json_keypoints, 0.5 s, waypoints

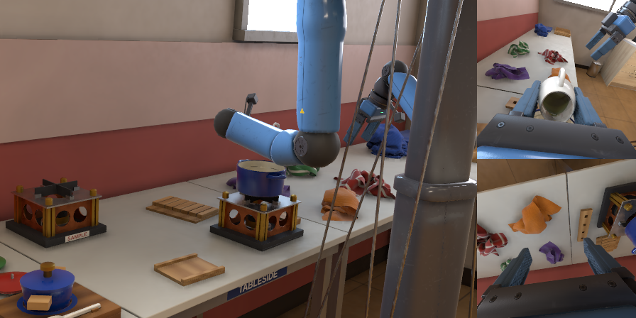R 417 -213 273, 39 16 -91, -38 93 1, 94. L 434 67 270, 39 -87 -30, -91 -41 0, 57. Base. Camera -1047 978 613, 86 -46 -23, -46 -89 7
{"right": {"points": [370.7, -232.4, 382.2, 438.5, -265.7, 272.9, 395.5, -160.1, 273.6]}, "left": {"points": [387.2, 171.1, 306.5, 398.6, 50.9, 270.5, 468.8, 82.2, 270.2]}, "base": [0.0, 0.0, 0.000]}

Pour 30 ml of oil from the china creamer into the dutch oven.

{"right": {"points": [371.2, -231.7, 381.5, 438.8, -265.7, 272.4, 396.0, -160.0, 272.5]}, "left": {"points": [398.7, 146.2, 342.7, 405.6, 47.4, 267.1, 467.0, 74.4, 267.2]}, "base": [0.4, -0.1, 0.000]}
